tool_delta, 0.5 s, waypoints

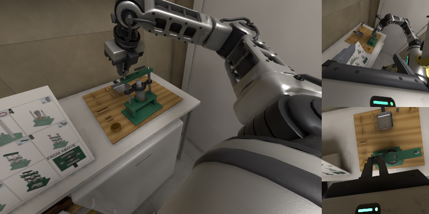R -141 198 414, -35 87 35, 69 -1 72, 17. L -371 -95 9, 45 49 75, 86 0 -51, 110. Base. Head -42 43. Camera 463, 0 68 73, 100 0 0

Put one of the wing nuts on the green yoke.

R496500507500500500483 L500500500 B500500500
